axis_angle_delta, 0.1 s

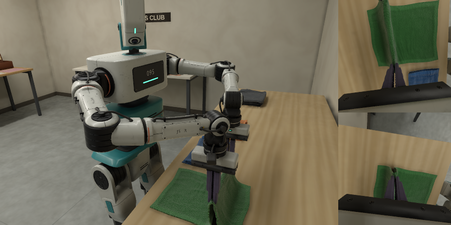R 516 -190 910, 0 0 -100, -99 -14 0, 4. L 488 26 910, 0 0 -100, -99 -14 0, 5. Base. Camera 740 -756 1436, -52 77 -36, 84 55 -3

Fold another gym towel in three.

right position: -2.0 -0.1 1.2; rotation: 0.00 1.00 -0.01 0.3; gripper: 0.0
left position: -2.0 -0.1 1.2; rotation: 0.44 0.90 0.01 0.3; gripper: 0.4
base: 0.0 0.0 0.0
